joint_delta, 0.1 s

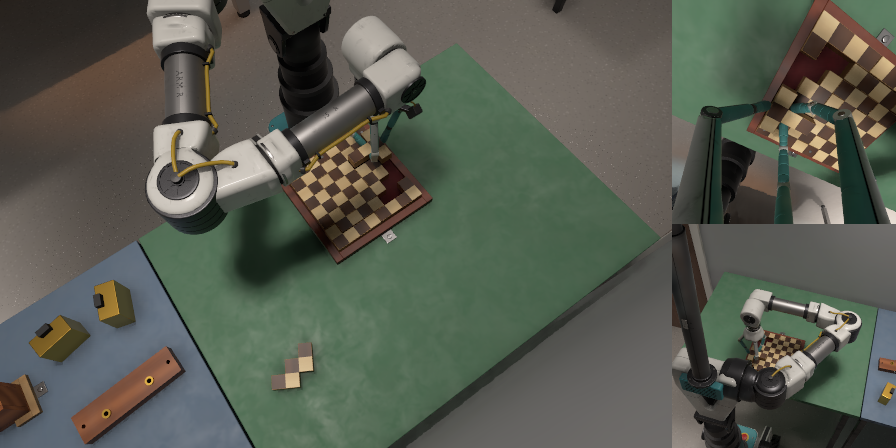R joints 92 35 -88 126 -94 91 2, 345 -43 51, -1 0 -100, 0 -100 0, 31, tips 0 -29 200, 16 9 200, -17 8 201. Torso joints 259. Base. Camera 796 -373 961, -35 17 -92, 57 82 -7

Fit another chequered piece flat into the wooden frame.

R496501496500493497500486t500508499i478494492m522493492 B500500500
